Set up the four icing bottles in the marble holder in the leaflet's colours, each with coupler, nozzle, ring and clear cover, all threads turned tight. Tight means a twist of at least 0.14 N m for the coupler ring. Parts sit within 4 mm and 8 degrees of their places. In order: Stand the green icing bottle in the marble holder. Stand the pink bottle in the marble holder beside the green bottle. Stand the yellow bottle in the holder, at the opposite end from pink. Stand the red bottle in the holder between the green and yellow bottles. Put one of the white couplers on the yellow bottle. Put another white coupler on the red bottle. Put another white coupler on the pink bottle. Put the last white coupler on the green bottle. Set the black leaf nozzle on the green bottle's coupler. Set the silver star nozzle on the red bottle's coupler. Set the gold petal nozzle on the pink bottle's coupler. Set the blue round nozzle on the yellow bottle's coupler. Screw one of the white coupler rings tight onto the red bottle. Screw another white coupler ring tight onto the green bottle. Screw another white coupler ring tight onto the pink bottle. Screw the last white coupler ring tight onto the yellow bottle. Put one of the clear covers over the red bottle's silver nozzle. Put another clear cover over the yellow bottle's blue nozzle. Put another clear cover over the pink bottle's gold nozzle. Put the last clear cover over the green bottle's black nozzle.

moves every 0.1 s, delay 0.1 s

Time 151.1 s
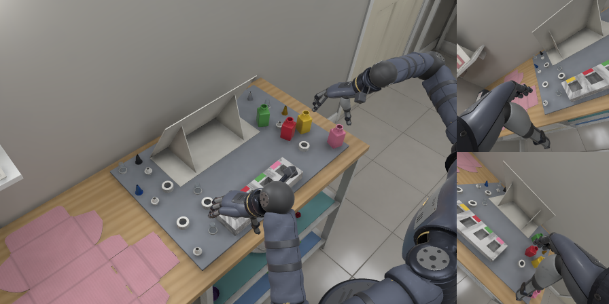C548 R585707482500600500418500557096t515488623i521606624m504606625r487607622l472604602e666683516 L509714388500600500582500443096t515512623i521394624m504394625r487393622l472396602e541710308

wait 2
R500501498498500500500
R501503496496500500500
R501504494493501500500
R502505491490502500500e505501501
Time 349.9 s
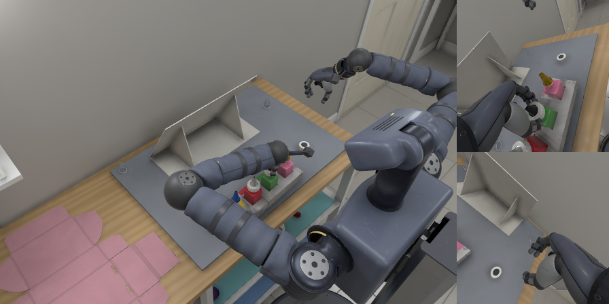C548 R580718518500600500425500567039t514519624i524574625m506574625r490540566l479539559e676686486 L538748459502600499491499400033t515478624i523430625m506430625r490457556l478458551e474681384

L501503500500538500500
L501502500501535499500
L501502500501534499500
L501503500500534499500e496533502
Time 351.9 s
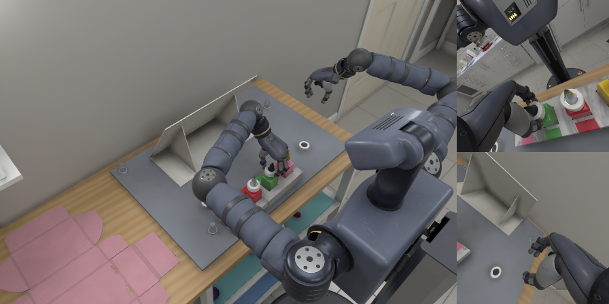C548 R580718518500600500425500567039t514519624i524574625m506574625r490540566l479539559e676686486 L538748458498600498418500557033t516478624i523430625m506430625r490457556l478458551e490701405

L500503501501489499500t500501500i500499500m500499500
L499503501501479499500t500502500i500497500m500497500e484500485
L499502501501464499500t500502500i500496500m500496500
L499499500500451500500t500504500i500495500m500495500r500501502l500501501
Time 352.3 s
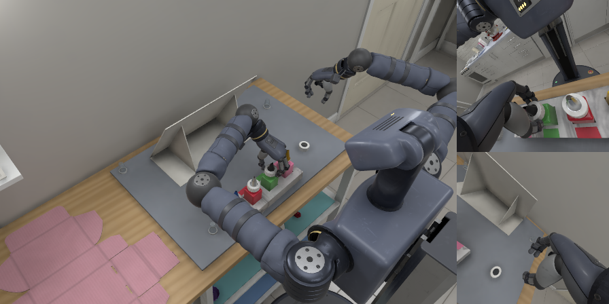C548 R580718519500600500425500567039t514519624i524574625m506574625r490540566l479539559e676687486 L538749459499600500404499528040t515481624i523427625m506427625r490457556l478458551e483701398

L499498499500446500500t500503500i500495500r500502504l500501503e469491460
L500498499501446499500i500497500r500504505l501502506
L501498500501452499500r500501506e482473471
L501498500501459499500m501500500r500500504l500500502
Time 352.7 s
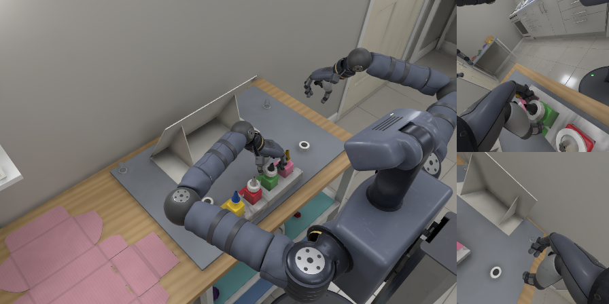C548 R580718518500600500425500567039t514519624i524574625m506574625r490540566l479539559e676686486 L538749458499600500409499459047t515484624i523422625m506423625r490460561l478461555e474698386

L501498500501463499500t500499500r500499503l500500502e496467487
L501499499500465499500r500500502
L501499499500467499500r500500502l501501502e501488498
L501500499500467499500l501500502e498512500
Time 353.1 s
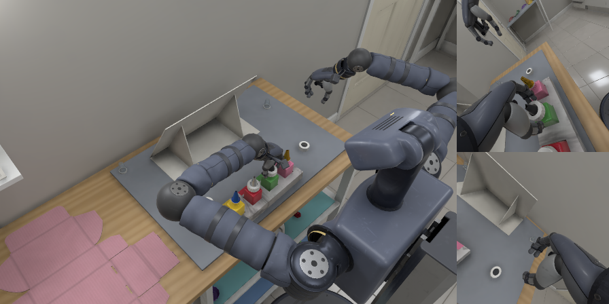C548 R580718518500600500425500567039t514519624i524574625m506574625r490540566l479539559e676686486 L538748459499600500444500417046t515484624i523422625m507423625r490459565l478461558e472684380

L500501499499464500500e499529506
L499500500499458500500
L500499501500453500500
L501500501500449501500
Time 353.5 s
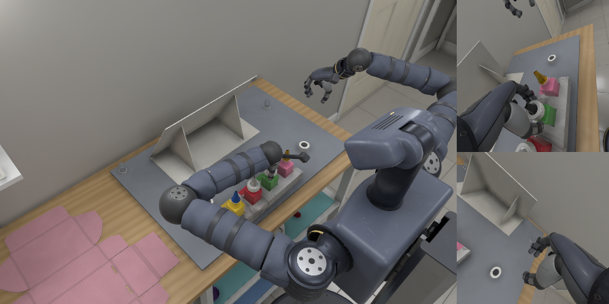C548 R580718518500600500425500567039t514519624i524574625m506574625r490540566l479539559e676686486 L538748458500600500499500400046t515483624i523422625m507423625r490459566l479461560e472691383

L501500501499445501500e531500542
L500500501499443500500
L500500500499443501500e539487540
L501500499498444501500e545470537
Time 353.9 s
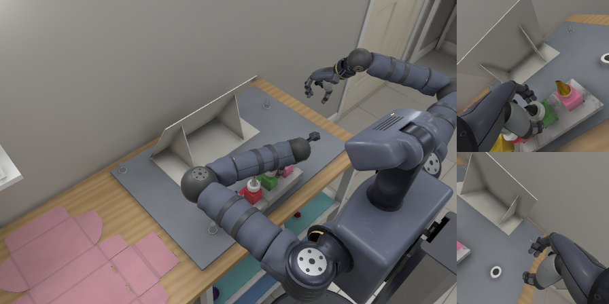C548 R580718519500600500425500567039t514519624i524574625m506574625r490540566l479539559e676687486 L538748459502600500573499432046t515483624i523422625m507423625r490459566l479461560e483692399

L501499500499446501500e539481529
L500499500499457501500
L500500499498470501500
L499500499499485500500
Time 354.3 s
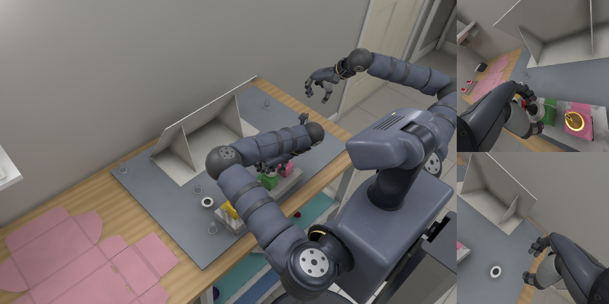C548 R581718519500600500425500567039t514519624i524574625m506574625r490540566l479539559e676686486 L538748459500600501600500496046t515483624i523422625m507423625r490459566l479461560e498686411

hold
L500500499500499500500
hold
hold
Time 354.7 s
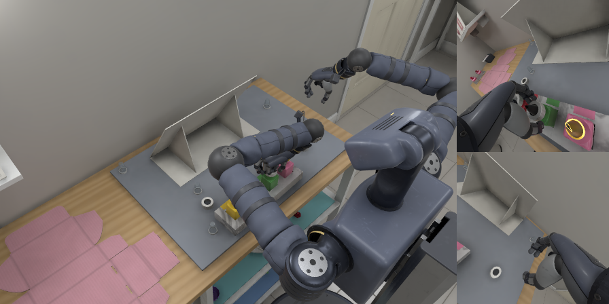C548 R580718518500600500425500567039t514519624i524574625m506574625r490540566l479539559e676686486 L538748458500600500600500505046t515483624i523422625m507423625r490459566l479461560e500688413

L500500500500501500500t500496500i500504500m500504500
Lt500495500i500505500
L499499500500501500500i500505500m500505500
L499500500500503500500t500496500i500505500m500505500
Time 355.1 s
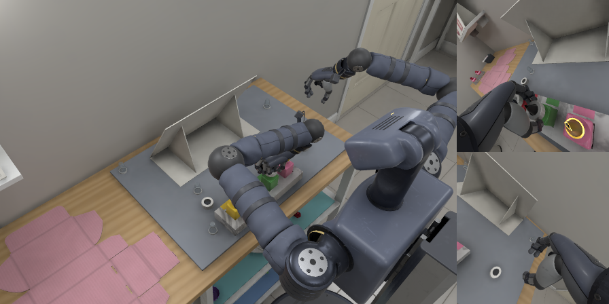C548 R580718518500600500425500567039t514519624i524574625m506574625r490540566l479539559e676686486 L538748459500600500600500504039t515480624i523426625m507426625r490459566l479461560e500688413

L500500500500510500500t500501500i500505500m500501500
L500500500500521500500t500496500i500502500m500502500
L500500500500537500500t500484497i499506499m499506498r500500498l500500498e483482485
L500500499500550500500t501474493i499511497m499511496r500500497e474478476
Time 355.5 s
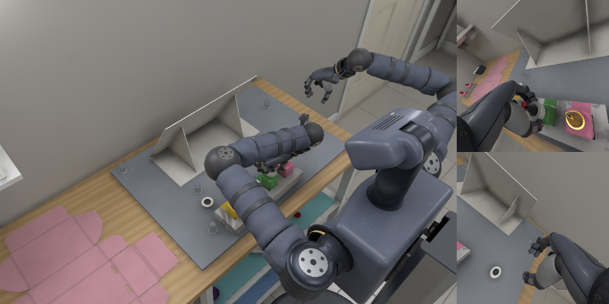C548 R580718519500600500425500567039t514519624i524574625m506574625r490540566l479539559e676686486 L538748459500600500598500480036t516480624i524429626m507428625r490459566l479461559e498686411

L500500499500556500500t502472491i499513496m499513495l501500497
L500499499500557499500t502472491i499515496m500515495r500500497e463493463
L500499500501557499500r500500497l501500498
L500499500501556499500r500500497l500500498e467501459
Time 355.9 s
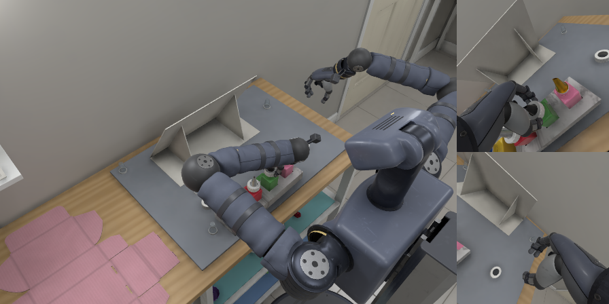C548 R580718518500600500425500567039t514519624i524574625m506574625r490540566l479539559e676686486 L538748459500600499541499409033t516477624i524430625m506429625r490459561l479461556e481680394

L500499499501551499500r500500497l500500498
L500498500501544499500
L500499501501540499500r500499497l500499498e489499481
L499499501501537499500
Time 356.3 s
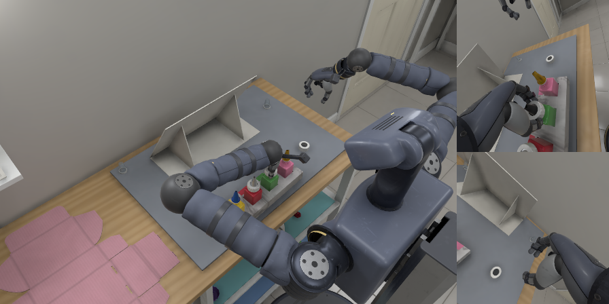C548 R580718518500600500425500567039t514519624i524574625m506574625r490540566l479539559e676686486 L538748458499600499479499402033t516477624i524430625m506429625r490459559l479461554e474681384

L499498501501534499500
L499499501501532499500t501473491r499499499l500499499e495518497
L500499501501534500500e495542502
L500500501500538500500e499558507
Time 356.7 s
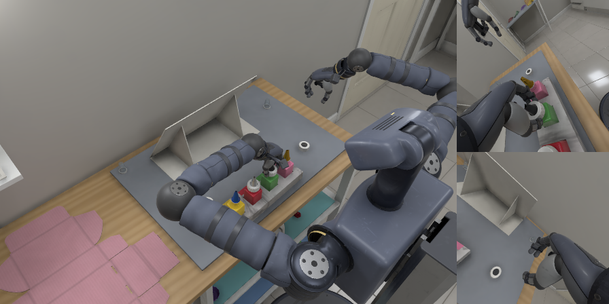C548 R580718518500600500425500567039t514519624i524574625m506574625r490540566l479539559e676686486 L538748458499600500428499430033t516477624i524430625m506429625r490458557l478459552e471689381

L500500501500540500500e508557515
L500501500500546500500
L500501500500552500500
L501500500500546500500
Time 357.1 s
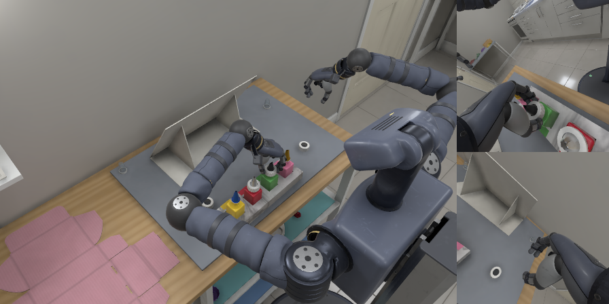C548 R580718518500600500425500567039t514519624i524574625m506574625r490540566l479539559e676686486 L538748459500600500402500481033t516477624i524430625m506429625r490458557l478459552e475705387

L502500499500533500500
L501499499500518500500
L500499499500507501500
hold
